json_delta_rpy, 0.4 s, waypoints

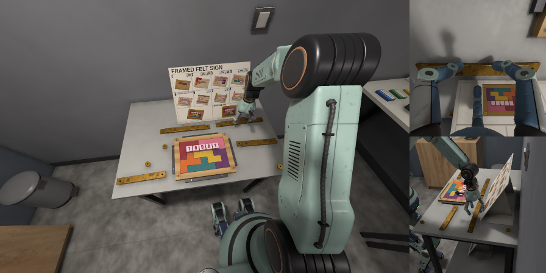R 512 -79 45, 1 0 -100, 49 87 1, 61, tips 0 -39 147, 33 19 146, -33 19 146. Base. Camera 44 200 656, 52 -7 -85, -14 -99 0

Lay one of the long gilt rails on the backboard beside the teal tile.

{"arm": {"position": {"x": -0.6, "y": 1.0, "z": -28.8}, "rotation": {"roll": 0.0, "pitch": 0.0, "yaw": 0.5}, "thumb": {"thumb_x": 0.0, "thumb_y": -0.1, "thumb_z": 0.0}, "index": {"index_x": 0.2, "index_y": -0.5, "index_z": -0.1}, "middle": {"middle_x": -0.8, "middle_y": 1.3, "middle_z": 0.9}}, "base": {"forward": -0.1, "left": 0.1, "turn_left": 0.0}}
